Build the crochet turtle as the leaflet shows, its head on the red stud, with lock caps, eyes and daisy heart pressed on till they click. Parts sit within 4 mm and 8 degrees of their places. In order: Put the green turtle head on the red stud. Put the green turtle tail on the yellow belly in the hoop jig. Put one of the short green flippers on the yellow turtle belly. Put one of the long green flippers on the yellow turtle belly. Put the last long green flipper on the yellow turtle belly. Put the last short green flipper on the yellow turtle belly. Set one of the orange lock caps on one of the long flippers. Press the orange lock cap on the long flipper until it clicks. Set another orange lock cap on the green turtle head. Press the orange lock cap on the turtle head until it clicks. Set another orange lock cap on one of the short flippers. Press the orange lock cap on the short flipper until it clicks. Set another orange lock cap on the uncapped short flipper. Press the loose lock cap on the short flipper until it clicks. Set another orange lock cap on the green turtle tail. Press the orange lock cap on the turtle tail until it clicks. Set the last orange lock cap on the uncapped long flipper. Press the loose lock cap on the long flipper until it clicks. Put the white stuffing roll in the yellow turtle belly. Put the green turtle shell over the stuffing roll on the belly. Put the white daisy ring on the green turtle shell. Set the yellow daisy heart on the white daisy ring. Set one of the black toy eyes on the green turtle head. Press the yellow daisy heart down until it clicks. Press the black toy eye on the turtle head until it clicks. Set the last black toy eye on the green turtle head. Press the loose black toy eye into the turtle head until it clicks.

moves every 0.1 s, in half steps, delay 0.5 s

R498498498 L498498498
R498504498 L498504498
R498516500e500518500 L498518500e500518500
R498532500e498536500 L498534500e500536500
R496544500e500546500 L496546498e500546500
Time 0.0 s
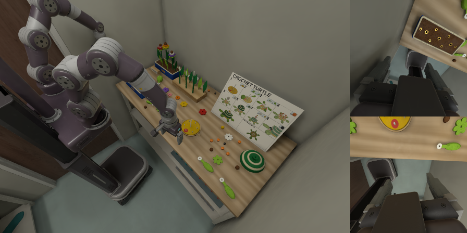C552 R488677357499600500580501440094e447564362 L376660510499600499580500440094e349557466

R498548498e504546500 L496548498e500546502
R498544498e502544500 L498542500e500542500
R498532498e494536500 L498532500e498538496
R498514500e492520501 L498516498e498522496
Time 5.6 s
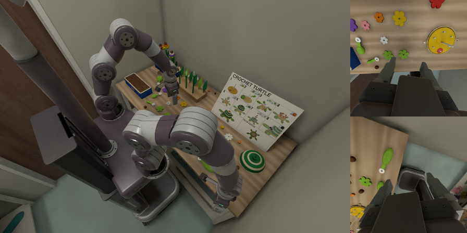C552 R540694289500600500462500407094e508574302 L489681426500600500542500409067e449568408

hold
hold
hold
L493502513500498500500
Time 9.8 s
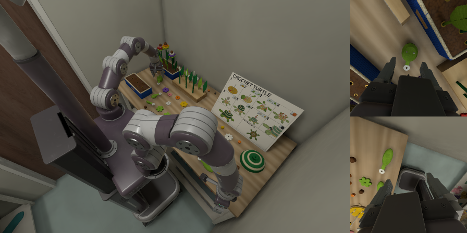C552 R540693289500600500462500407094e508575302 L457706518503599514599500486067e436606459

L503538518500500500500
L501540514
L501536508
L500526502
L500518500
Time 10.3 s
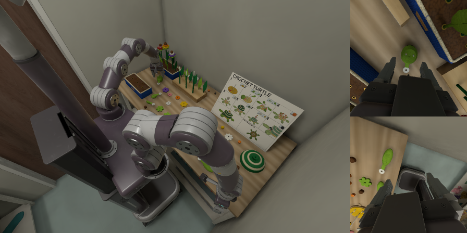C552 R540693289500600500462500407094e508575302 L458708520502599514599500486067e437609459

L498512500
L498506502
L498502500
hold
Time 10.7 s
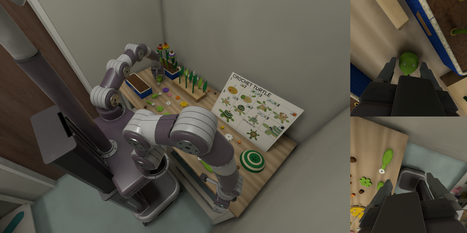C552 R540693289500600500462500407094e508575302 L458717523502599513599500486067e437618462

L500498498500500500460
L500498498500500500460
L500498498500500500460
L498498498500500500490
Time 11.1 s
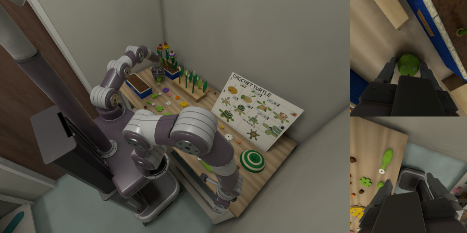C552 R540693289500600500462500407094e508575302 L458720523502599514599500486067e437621463

L498498500500500500490
L498498500500500500490
hold
hold
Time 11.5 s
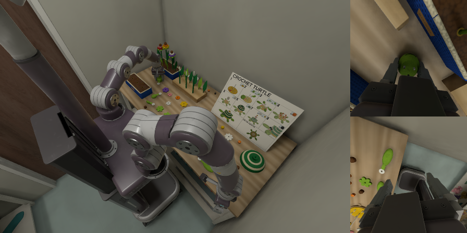C552 R540693289500600500462500407094e508575302 L458720523502599514599500486051e437622463

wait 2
L500484496
L501470490
L507466467500502500500
L513470443500508502500
L521474416499532506500
L526480398497556510500
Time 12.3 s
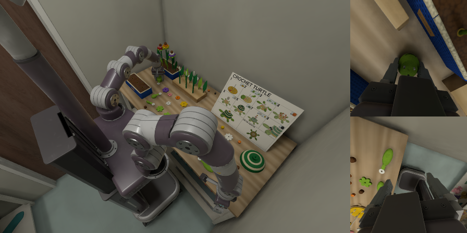C552 R540693289500600500462500407094e508575302 L458720523502599513599500486051e437622463

L527486389495574512500
L527492387493582513500
L527496389493588513500
L525498392493592513500
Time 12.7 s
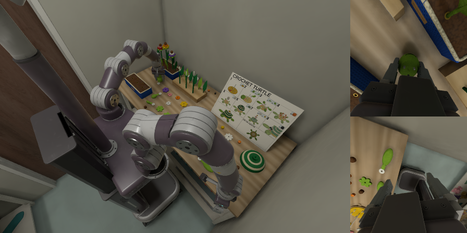C552 R540693289500600500462500407094e508575302 L461713512502599514597502476051e440608457

L525498396493594513500
L524498400491594511500
L522500404491594511500
L522502406491594509500
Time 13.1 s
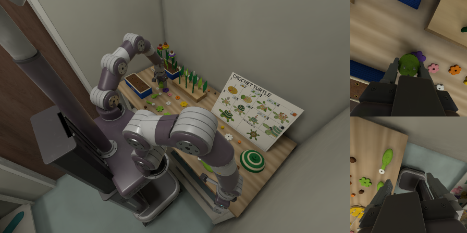C552 R540693289500600500462500407094e508575302 L467710492500599511573507432051e444599450

L522502408491594507500
L522502408491594507500
L522502408490594505500
L522502406488596505500
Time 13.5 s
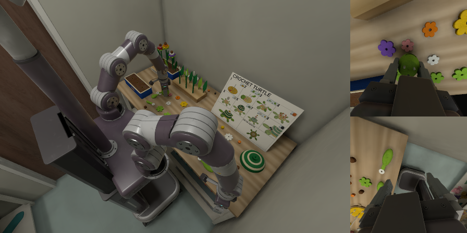C552 R540693289500600500462500407094e508575302 L473710468497600506503506400051e452592438

L522502406488594503500
L522502406488594503500
L522504402486594501500
L524504398486594501500
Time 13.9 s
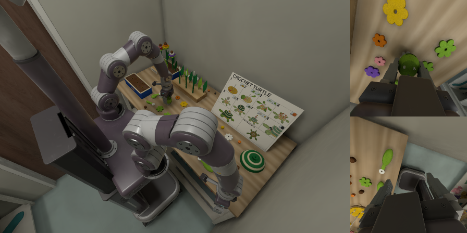C552 R540693289500600500462500407094e508575302 L479711448495600502438499422051e459589429

L525504396486594499500
L525504394484590497500
L524504396484584497500
L522504404488572497500
